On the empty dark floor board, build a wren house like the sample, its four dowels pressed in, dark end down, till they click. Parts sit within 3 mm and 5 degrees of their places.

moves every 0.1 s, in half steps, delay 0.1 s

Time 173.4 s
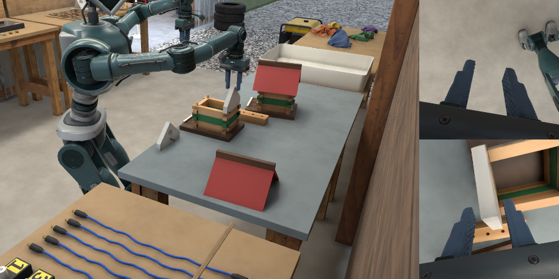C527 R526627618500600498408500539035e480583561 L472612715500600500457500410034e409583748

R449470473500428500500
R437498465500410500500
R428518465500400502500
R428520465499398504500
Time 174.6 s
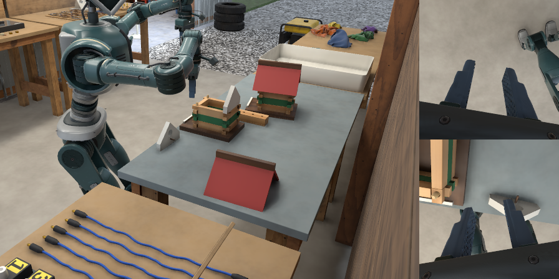C527 R486631599502600499505499400035e474589527 L472612714500600499457500410034e409583748

R428520465498398501500e480510458
R430522466498398501500
R438540468498410501500
R449566474500426502500
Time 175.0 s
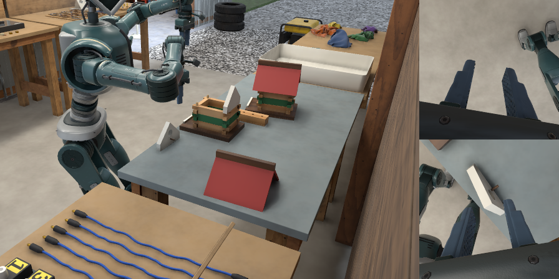C527 R470637591502600499575498434035e469594516 L472612714500600500457500410034e409583748

R467574483500452502500
R485566494500480500500
R498540500500496500500
R500516500
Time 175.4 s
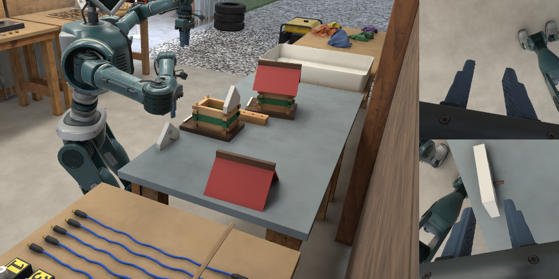C527 R466651588501600499588498452035e466602514 L472612714500600500457500410034e409583748

hold
hold
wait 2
R502498500
hold
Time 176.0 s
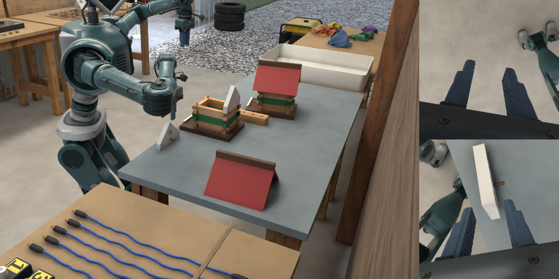C527 R466651588501600499588499452035e466602513 L472612714500600500457500410034e409583748

hold
hold
R500516500
R500532502
R500544502
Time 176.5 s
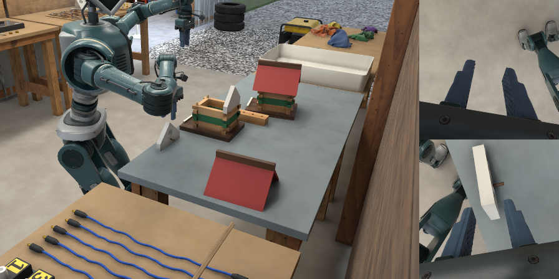C527 R466653589501600499588498452035e466603514 L472612714500600500457500410034e409583748

R500546502
R500544500502500500500
R500536500
R500522500
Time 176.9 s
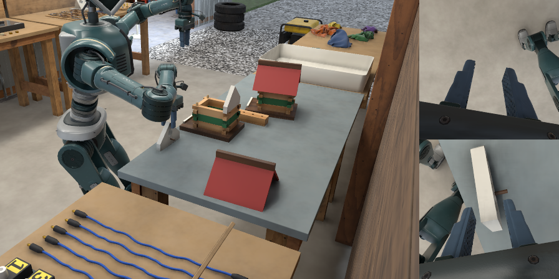C527 R466662589501600500588499452035e465608513 L472612714500600500457500410034e409583748

hold
hold
R500500500500500500465
hold
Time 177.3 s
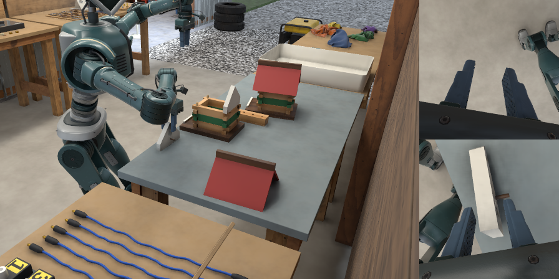C527 R466664589501600500588499452035e465609513 L472612714500600500457500410034e409583748

hold
hold
hold
hold
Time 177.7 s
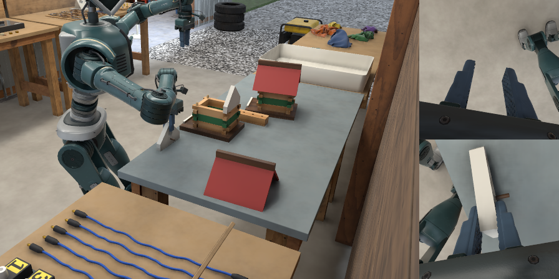C527 R466664589501600500588499452017e465609513 L472612714500600500457500410034e409583748

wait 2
R500474500500502500500
R503448505500510500500
R515438520500540500500
R526440536500570500500e529468538
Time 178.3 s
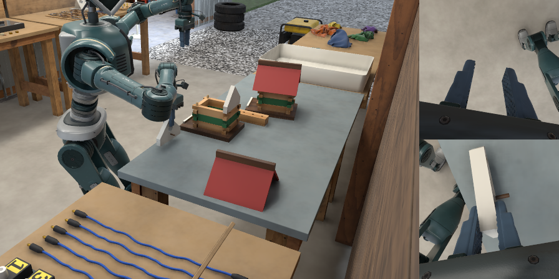C527 R467656591501600500581499441017e467605515 L472612714500600500457500410034e409583748

R534442546500590500500
R535446548500596500500
R535448548500598502500
R535448550500600500500
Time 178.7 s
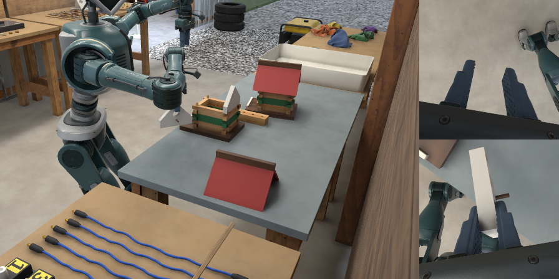C527 R473645599501600500535499406017e472600523 L472612714500600500457500410034e409583748

R535450550500600500500
R535450548500600498500
R535450548500600500500e514450549
R535448550500600500500e510432550
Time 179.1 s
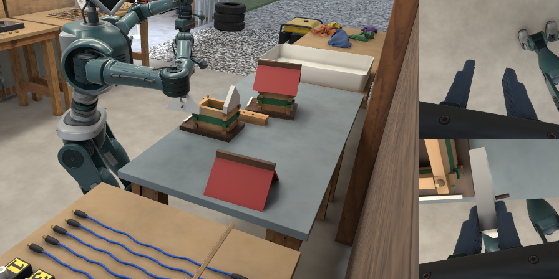C527 R481633611500600499455499410017e478592537 L472612714500600500457500410034e409583748

R537448551500600498500
R535450548500600498500
R535450548500600498500
R535450550500600498500
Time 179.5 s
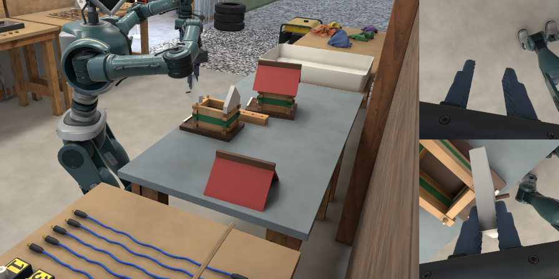C527 R489622621500600499407499463017e479581548 L472612714500600500457500410034e409583748

R537452551500600498500
R535464548500596500500
R529510540500580500500
R521558530500562498500
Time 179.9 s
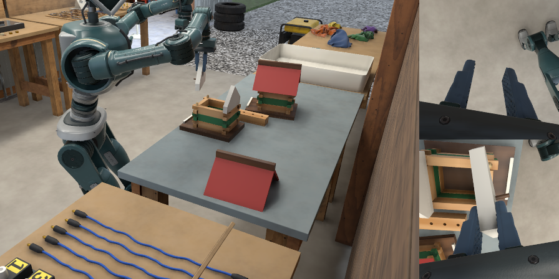C527 R496617631499600499404500529017e479576560 L472612714500600500457500410034e409583748

R513574516500536498500
R505560505
R500534500500502500500
R498512500
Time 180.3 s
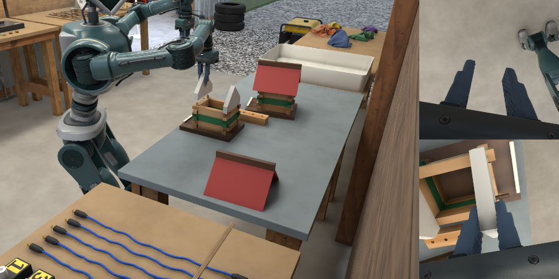C527 R497629633500600498410500544017e480582561 L472612714500600500457500410034e409583748

hold
hold
R500500500
R500504500
R498508501502498500500
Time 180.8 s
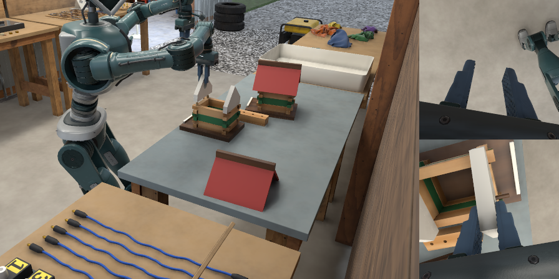C527 R497630633500600498410500544017e480582561 L472612714500600500457500410034e409583748

R498512501
R498512501
R498512500
R500510500
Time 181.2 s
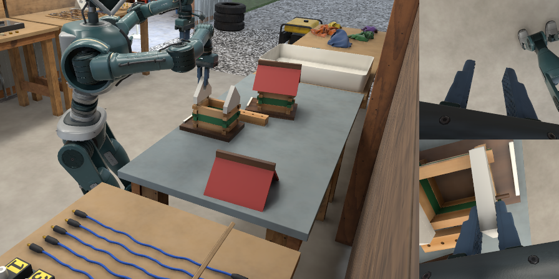C527 R497632633500600499410500543017e480583560 L472612714500600500457500410034e409583748

R500510500
R500512500
R502512500
R502510499
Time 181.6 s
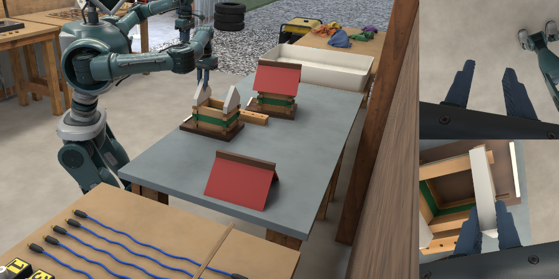C527 R497635633500600499410500544017e480585560 L472612714500600500457500410034e409583748

R502506500
hold
hold
hold
R500500500500500500500
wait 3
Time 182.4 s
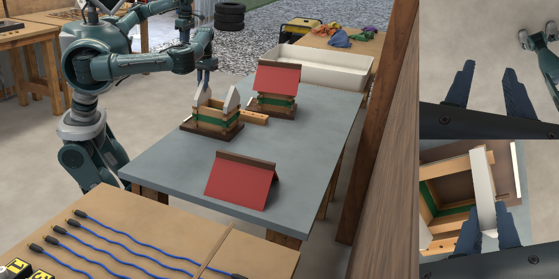C527 R497635634499600499410500544017e480585561 L472612714500600500457500410034e409583748

R500500500500500500518
hold
hold
hold
hold
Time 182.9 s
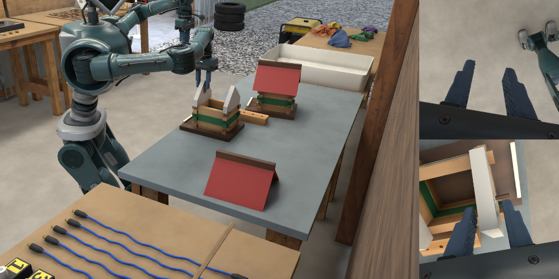C527 R497635634499600499410500544035e480585561 L472612714500600500457500410034e409583748

hold
R500490500
R502466500
R502450490500494498535
R502452461498482493500
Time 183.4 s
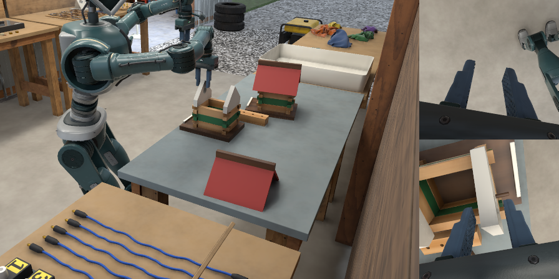C527 R497630633500600499410500543035e480582560 L472612714500600500457500410034e409583748

R503474424491470487500
R504510396486458484500
R506540380484452483500
R505554375481450485500
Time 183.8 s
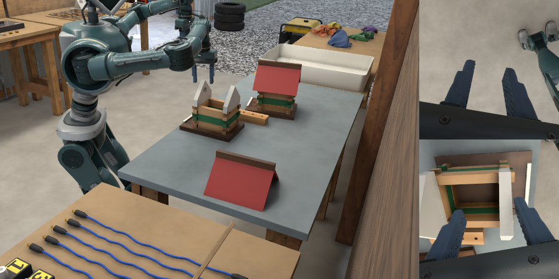C527 R498628616510599493403511519068e478581543 L472612714500600499457500410034e409583748

R505554375477450486500
R505552375475450485500
R505552375474450487500
R505552375474450489500
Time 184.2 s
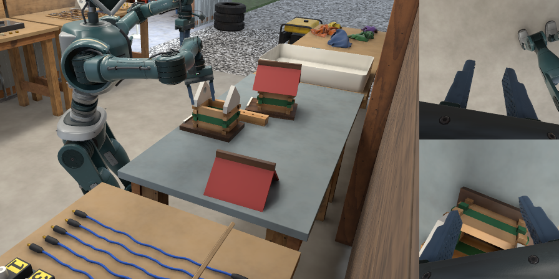C527 R499639590526595484405522481070e471585522 L472612714500600499457500410034e409583748

R507550378471452491500e446512414
R507550378468454490500e440510419
R507550378467454492500
R505550377465454493500
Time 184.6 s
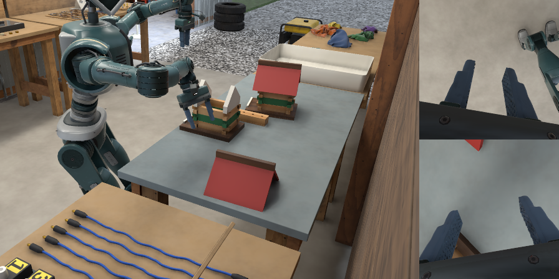C527 R501650563540588475419520444070e458588503 L472612714500600499457500410034e409583748

R504550379465456493500
R505548386465460493500
R504548404469468494500
R503548439480480497500
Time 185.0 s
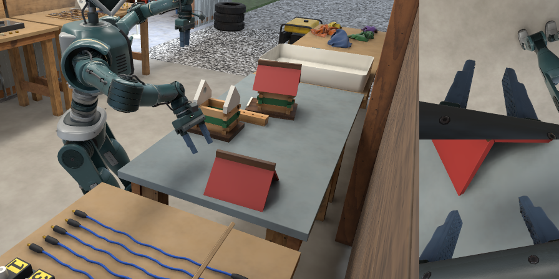C527 R501661538552579467441505419070e442593491 L472612714500600499457500410034e409583748

R503542472490490499500e493510496
R502524490e505502503
R500506498
hold
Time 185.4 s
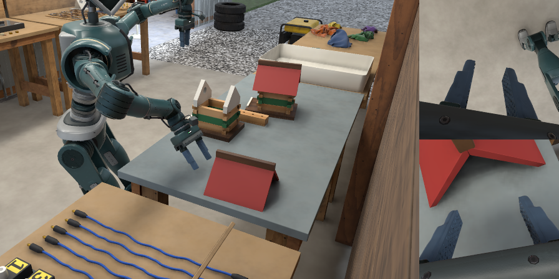C527 R502668532555576465447500415070e441594490 L472612714500600500457500410034e409583748

hold
R504476501
R509452498501500504465
R526434488505498514500
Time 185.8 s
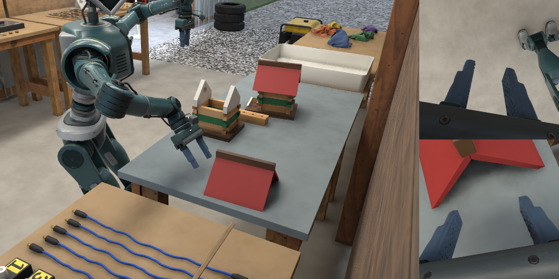C527 R503663532554577466447499415069e439593489 L472612714500600500457500410034e409583748

R547428477510496525500
R570434468517492537500
R583444466522490543500
R585452466522490543500
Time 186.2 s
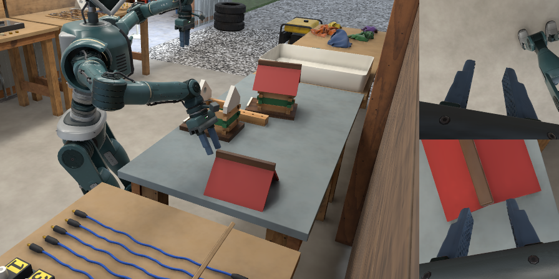C527 R515649526535591477451497413035e440587490 L472612714500600500457500410034e409583748

R579454466520490542500
R570462468519490538500
R563474473519492532500
R554486475516494527500
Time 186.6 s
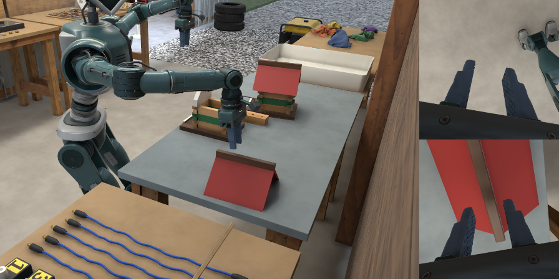C527 R529642520511599492458497409035e450583497 L472612714500600500457500410034e409583748

R536508482510496517500
R515534491
R503532495
hold
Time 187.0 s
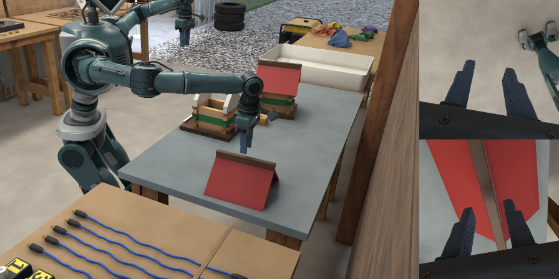C527 R535645518500600499460499408035e460586506 L472612714500600500457500410034e409583748

hold
R500500498500500500500
hold
hold
R500520502e503498503
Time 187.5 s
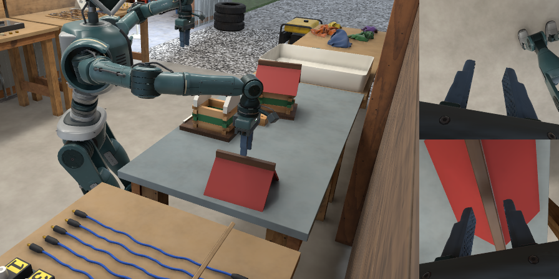C527 R535646517501600499460499408035e460586506 L472612714500600500457500410034e409583748

R500540502e505506503
R500548500e504518501
R498544500
R498528500500500500500
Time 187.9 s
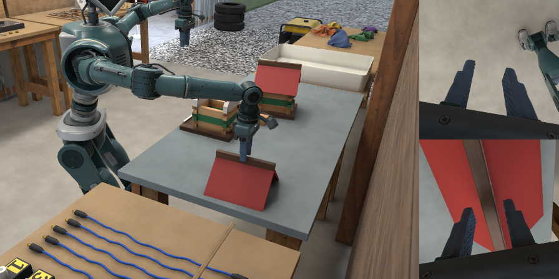C527 R535653518501600499460499408035e461588506 L472612714500600500457500410034e409583748

hold
hold
R500500500500500500465
hold
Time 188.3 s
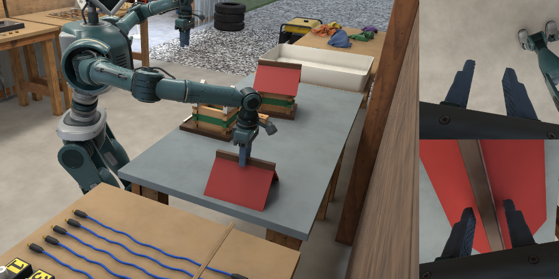C527 R535656518501600499460499408035e461589506 L472612714500600500457500410034e409583748

hold
hold
hold
hold
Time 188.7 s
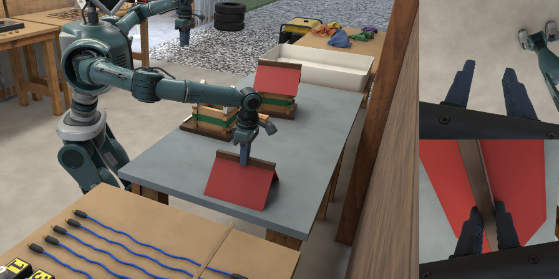C527 R535656518501600499460499408015e461589506 L472612714500600500457500410034e409583748

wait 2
R500474500
R500446500
R502408500
R501386502
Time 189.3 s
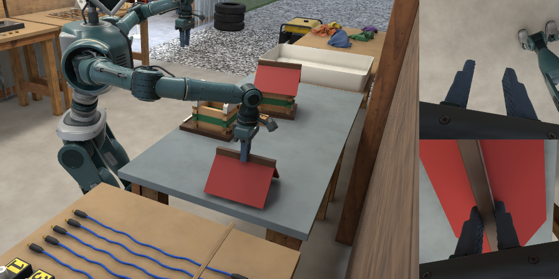C527 R535649518500600499460499408015e460585506 L472612714500600500457500410034e409583748

R498372516
R494376533
R487390559e501448519
R481408584e503452521
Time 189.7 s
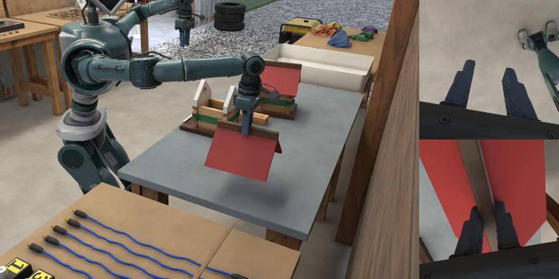C527 R534623522501600499460499408015e460575508 L472612714500600500457500410034e409583748

R476434603e508460525
R474452617500502500500
R473464621
R473468623
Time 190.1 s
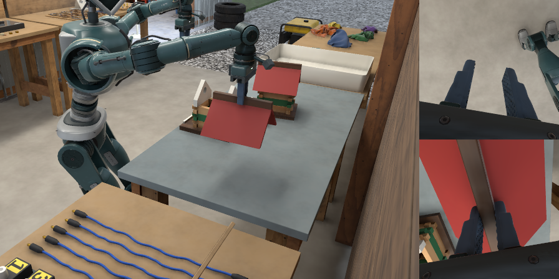C527 R530611541501600498460499409015e461569512 L472612714500600500457500410034e409583748

R471470623502502500500
R471470623
R472468625e520470565
R473468623500502500500e520468573
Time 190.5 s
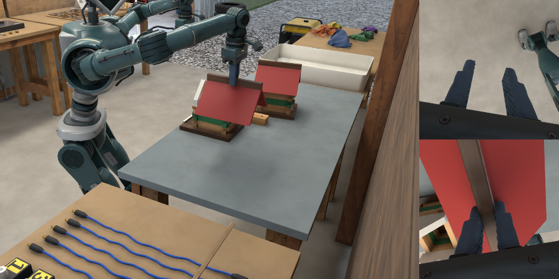C527 R523604571501600499458499409015e467563526 L472612714500600500457500410034e409583748

R473468623e519472577
R473468623e516476583
R473470623e512478590
R475476624500502500500e508482597
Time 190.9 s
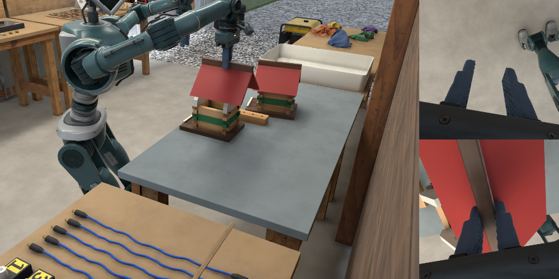C527 R517597597500600499457499410015e470557543 L472612714500600500457500410034e409583748

R473496621e507492595
R475524613e507508584
R481564584e511522552
R489592553
